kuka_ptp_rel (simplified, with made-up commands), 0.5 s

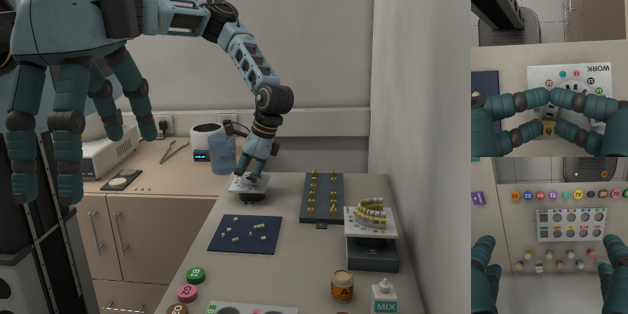R joints 20 107 -2 124 -66 96 122, 341 -359 375, 0 0 -100, 0 100 0, 112, tips 19 -66 131, 19 66 131, -19 66 131, -19 -66 131. L joints 80 60 -117 108 -90 73 134, 316 275 57, -36 1 -93, 5 100 0, 0, tips 19 7 108, 19 -7 108, -19 -14 108, -19 14 108. Torso joints 832. Base. Camera 541 -655 489, -24 90 -36, 97 23 -8

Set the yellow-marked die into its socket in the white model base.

L: PTP_REL {A1 -0.34, A2 -0.35, A3 -0.04, A4 -0.35, A5 -0.11, A6 -0.33, A7 0.05}
